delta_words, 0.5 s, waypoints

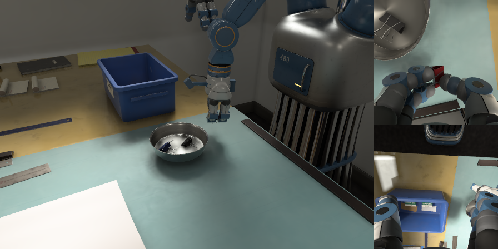R 34 180 949, 0 100 0, 42 0 -91, 115, tips 0 -72 116, 15 70 117, -15 70 117. L 73 393 729, -6 100 -6, -12 5 99, 7, tips 0 17 108, 15 -12 110, -15 -12 111. Camera 449, -1 50 87, 100 1 0

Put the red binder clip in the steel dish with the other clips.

R right 0 L left 69 up 19 near 82 tipnear 8 ccw 11 tipleft 10 close 4t500498499i500501499m500502499
